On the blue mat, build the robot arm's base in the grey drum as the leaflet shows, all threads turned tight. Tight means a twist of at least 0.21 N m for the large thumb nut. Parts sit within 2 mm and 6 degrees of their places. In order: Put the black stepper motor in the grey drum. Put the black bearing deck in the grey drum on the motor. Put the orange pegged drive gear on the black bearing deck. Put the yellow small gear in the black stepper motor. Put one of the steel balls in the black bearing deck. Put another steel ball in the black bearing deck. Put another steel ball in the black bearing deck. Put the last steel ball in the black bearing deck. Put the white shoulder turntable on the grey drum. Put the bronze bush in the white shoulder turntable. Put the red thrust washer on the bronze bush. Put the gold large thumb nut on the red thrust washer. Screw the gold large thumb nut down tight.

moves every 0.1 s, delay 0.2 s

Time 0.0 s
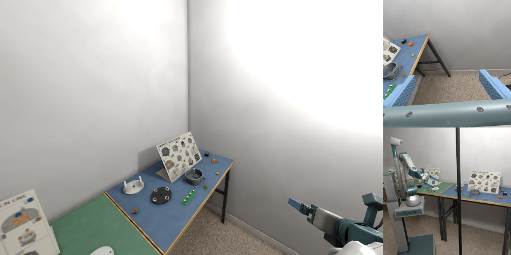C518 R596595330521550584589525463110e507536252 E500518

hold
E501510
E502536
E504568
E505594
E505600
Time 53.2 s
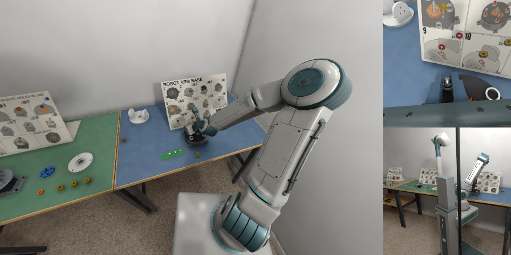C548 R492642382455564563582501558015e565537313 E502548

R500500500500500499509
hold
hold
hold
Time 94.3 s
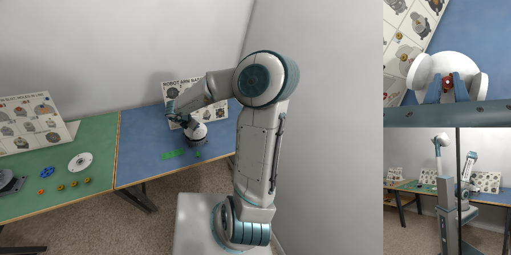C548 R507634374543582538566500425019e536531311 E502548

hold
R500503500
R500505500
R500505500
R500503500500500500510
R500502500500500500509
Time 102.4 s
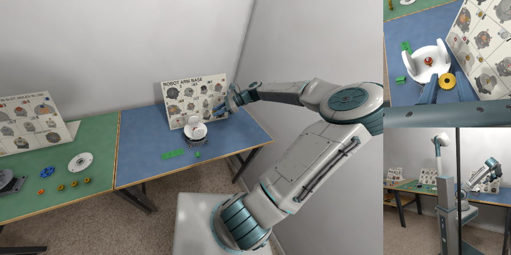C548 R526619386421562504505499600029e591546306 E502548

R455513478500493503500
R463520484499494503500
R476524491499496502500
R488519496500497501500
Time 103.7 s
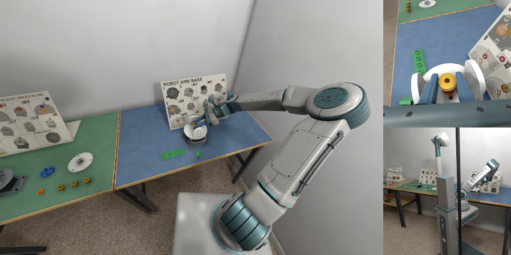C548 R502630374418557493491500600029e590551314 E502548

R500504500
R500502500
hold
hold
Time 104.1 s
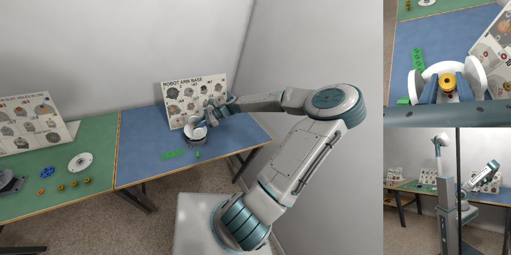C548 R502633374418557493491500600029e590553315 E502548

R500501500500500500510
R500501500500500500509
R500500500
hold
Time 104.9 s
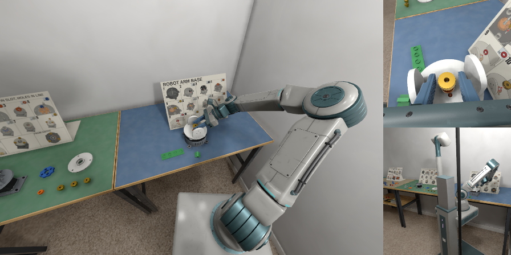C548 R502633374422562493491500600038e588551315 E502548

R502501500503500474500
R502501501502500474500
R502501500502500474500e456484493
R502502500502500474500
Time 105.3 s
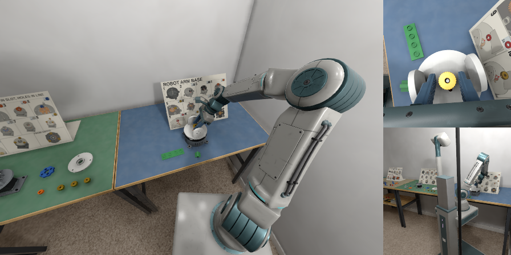C548 R503633374450586496491500600038e567536311 E502548

R502502500503500474500
R502502501503500474500
R502501501503488479500
R502500500503466489500
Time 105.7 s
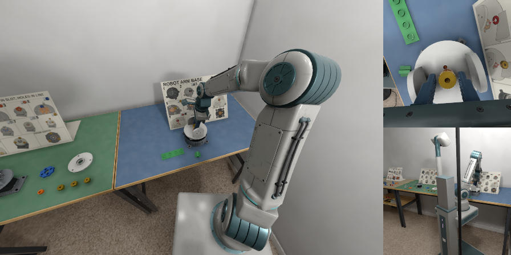C548 R504634374485599499491499600038e549531308 E502548

R502501500501450497500e510504506
R501500499500445500500
R500500500500445500500
R499500500500445500500e517506508
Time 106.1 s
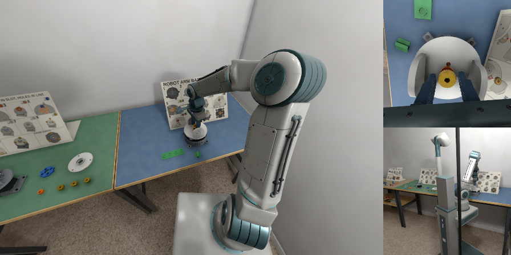C548 R504634374500600501441499581038e545531310 E502548

R500501500499445500500
R501501500499446500500
R500500500500445500500e519509509
R500500500500445500500
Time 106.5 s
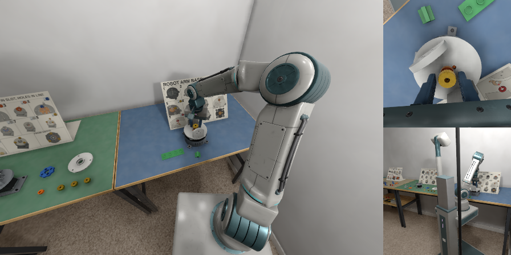C548 R504635374499600501401499512038e552534313 E502548

R501500500500445500500
R499500500500445500500e521514511
R499500499500445500500
R501500500500446500500
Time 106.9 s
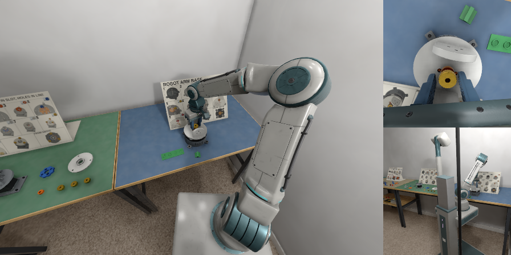C548 R504634374499600501423500436038e560538317 E502548

R500500500500445500500e521519513
R500500500500445500500
R501501501500445500500
R500500500500445500500e518522514
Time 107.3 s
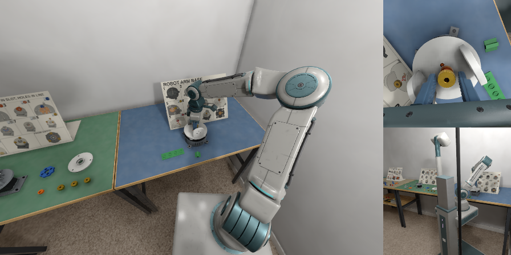C548 R504634374499600501495501400038e569545322 E502548

R499500499500445500500
R500501500500445500500
R500500499500445500500e514524513
R500500500500445500500
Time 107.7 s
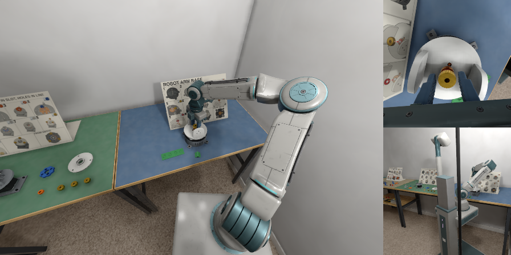C548 R504634374499600501570501428038e577554327 E502548

R500501500500446500500e511525512
R500500500500446500500
R500500500500457500479
R500500500500479500500
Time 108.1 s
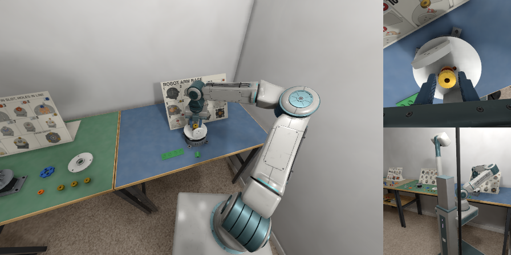C548 R504634374499600501600501501038e582564333 E502548

hold
hold
R500500500500512500500
R500500500500535500500e496488494
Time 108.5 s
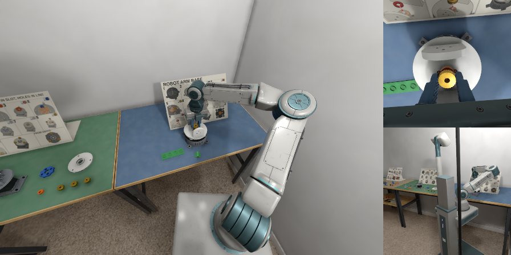C548 R504634374499600501596500529028e583568335 E502548

R500500500500552500500
R500500500500558500500
R500500500500558500500e488476488
R500500500500558500500
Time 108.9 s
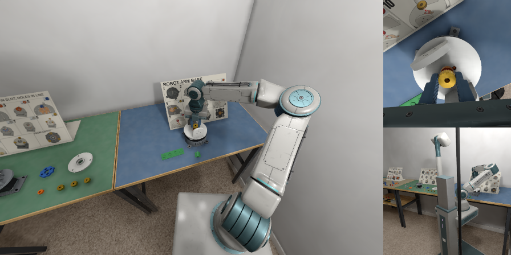C548 R504634374499600501597501475028e582563332 E502548

R500500500500558500500
R500500500500558500500e484477487
R500500500500558500500
R500500500500558500500
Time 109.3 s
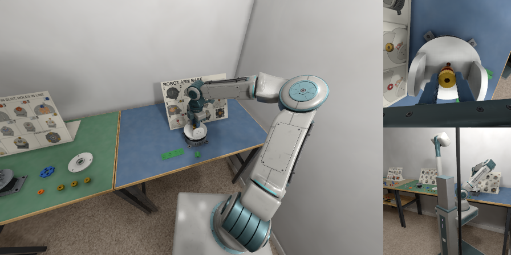C548 R504634374499600501544501410028e576553327 E502548

R500500500500558500500e480481487
R500500500500558500500
R500500500499558500500
R500500500499558500500e479485489
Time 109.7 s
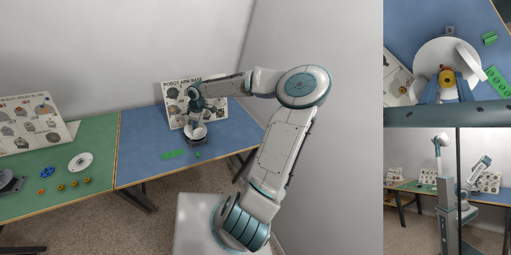C548 R504634374499600501460500408028e567543321 E502548

R500500500500558500500
R500500500500558500500
R500500500500558500500e481491492
R500500500500558500500
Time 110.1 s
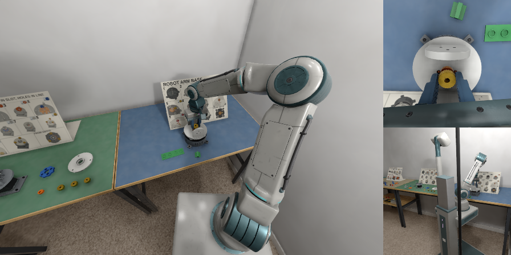C548 R504635374499600501404499471028e558537316 E502548

R500500500500558500500
R500500500500558500500
R500500500500558500500e486495494
R500500500500558500500
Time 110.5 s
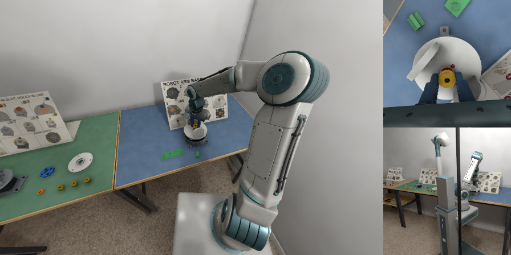C548 R504635374499600501416499554028e550533312 E502548

R500500500500558500500
R500500500500558500500
R500500500500558501500
R500500500500558500500e491498497
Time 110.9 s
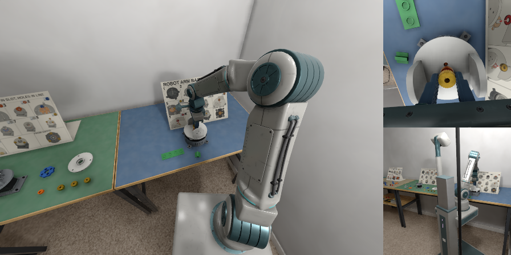C548 R504635374500600501487499599028e543531309 E502548

R500500500500545500500
R500500500500522500500
R500500500500506500500
hold
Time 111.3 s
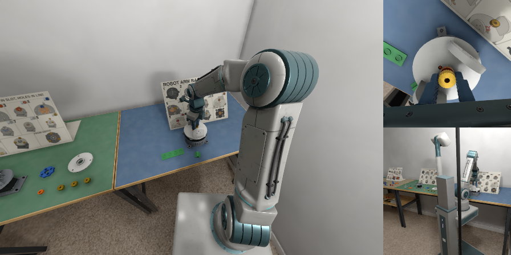C548 R504635374499600501556500583028e539530308 E502548

hold
R500500500500500500510
hold
hold
hold
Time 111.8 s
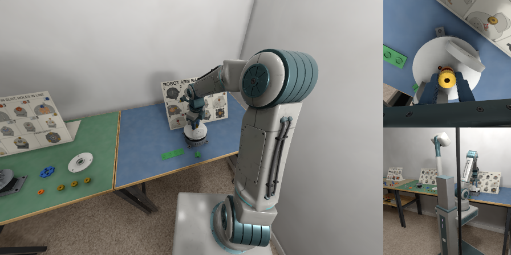C548 R504635374499600501557500582036e538530308 E502548

R500500500500487500500
R500500500500464500500
R500500500500448500500
R501500500500443500500
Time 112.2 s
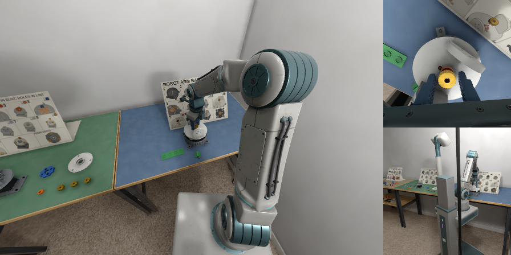C548 R504635374499600501551499586038e539530308 E502548

R500500500500442500500e515504506
R500500500500442500500
R501500500500442500500
R500500500500442500500
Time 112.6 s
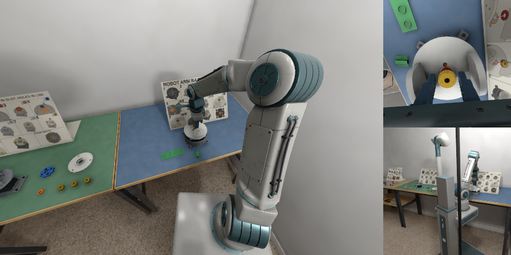C548 R504635374499600501473499596038e543531310 E502548

R500500500500442500500e518507509
R500500500500442500500
R500500500500442500500
R499500500500442500500e520511510
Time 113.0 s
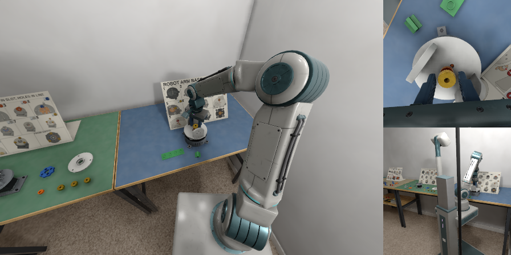C548 R504635374499600501409499542038e550533312 E502548

R500500500500442499500
R501501500500442500500e522514512
R500500499500442500500
R501500500500442500500e523517513
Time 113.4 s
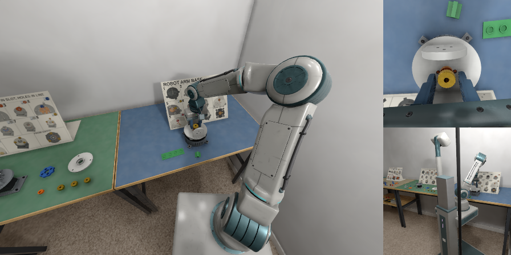C548 R504635374499600501409500458038e558537316 E502548

R500500500500442500500
R500501500500442500500e521521514
R500500500500442500500
R500500500500442500500e519523514
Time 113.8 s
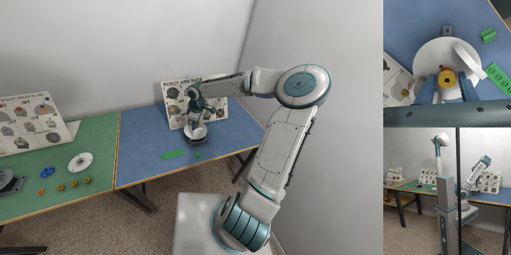C548 R504635374499600501474500404038e568544321 E502548

R500500500500442500500
R500501500500442500500e516524514
R500500500500442500500
R500500500500442500500e514525513
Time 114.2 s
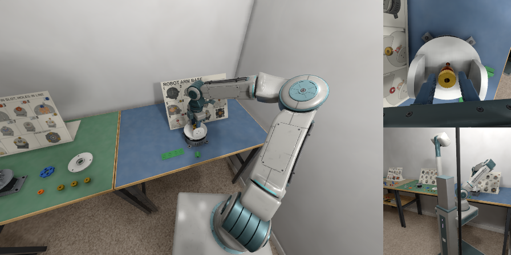C548 R504634374499600500556501417038e576553327 E502548

R500500500501442500500
R500501500500443500500e511525512
R500501500500455500479
R500501500500478500500
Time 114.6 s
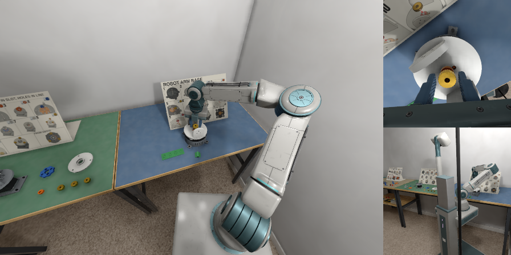C548 R504634374499600501599501490038e582564333 E502548

hold
R500500499500500500500
R500500499500513500500
R500500499500536500500e495486493
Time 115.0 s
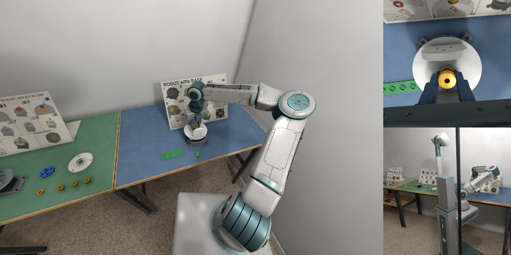C548 R504635374499600501595500530029e584569335 E502548

R500500499500553500500
R500500499500558500500
R500500499500558500500e488476488
R500500499500558500500
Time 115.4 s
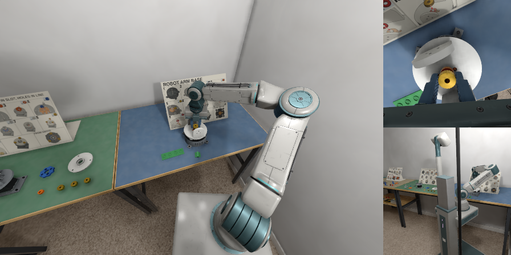C548 R504635374499600501599501485029e582564332 E502548

R500499500500559500500
R500500500500559500500e483477487
R500499500500558500500
R500499500499558500500
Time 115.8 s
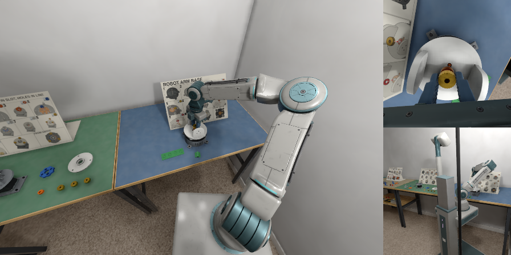C548 R504635374499600501553501415029e576553327 E502548

R500499500500558500500e479480487
R500499500500558500500
R500499500500558500500
R500499500500558500500e478485489
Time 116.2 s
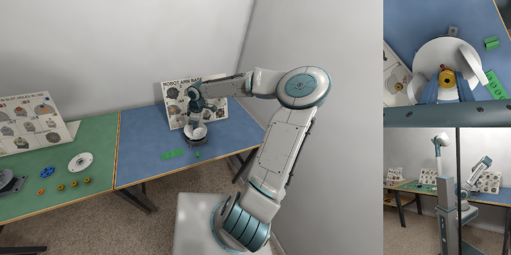C548 R504635374499600501470501405029e568544321 E502548

R500499500499558500500
R500499500499558500500
R500499500500558500500e480490491
R500499500500558500500
